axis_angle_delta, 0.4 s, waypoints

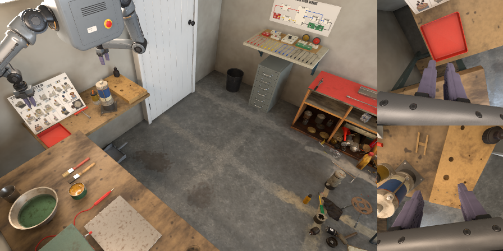R 345 -211 319, 0 0 -100, 44 -90 0, 60. L 249 400 317, 0 0 -100, -49 -87 0, 18. Base. Camera -1204 598 1266, 45 -53 -72, -76 -65 1

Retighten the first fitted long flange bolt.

right position: 0.5 -0.7 0.2; rotation: 0.81 -0.50 -0.30 0.3
left position: 0.0 0.1 0.1
base: 0.0 0.1 0.0
